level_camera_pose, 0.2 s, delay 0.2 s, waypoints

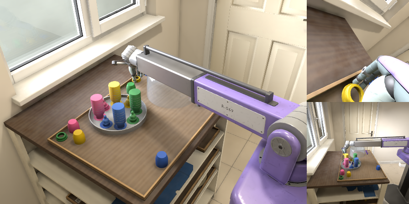R -114 817 1289, 5 100 3, 9 -3 99, 35, tips 15 20 122, 21 69 123, 4 70 123, -12 63 119, -28 65 108. Base. Camera 856, -2 61 79, 100 3 0
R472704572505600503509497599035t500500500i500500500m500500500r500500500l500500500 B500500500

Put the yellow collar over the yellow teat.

R471686565504600503509496600020t500506499i500496499m500495499r500499500l501499500
